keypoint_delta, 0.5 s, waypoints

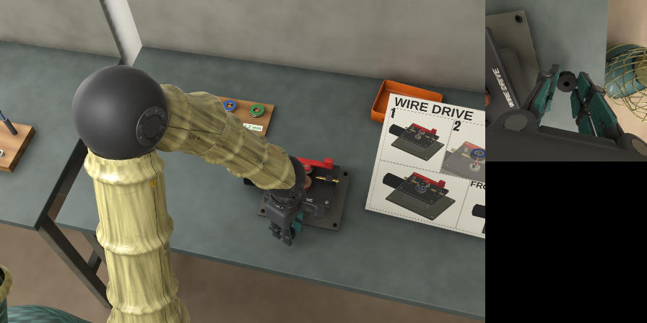R -8 1172 584, 0 100 0, -63 0 -77, 28. Base. Camera 2084, -8 83 55, 100 10 0

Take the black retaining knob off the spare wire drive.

R499532499484499478518500522 B500500500
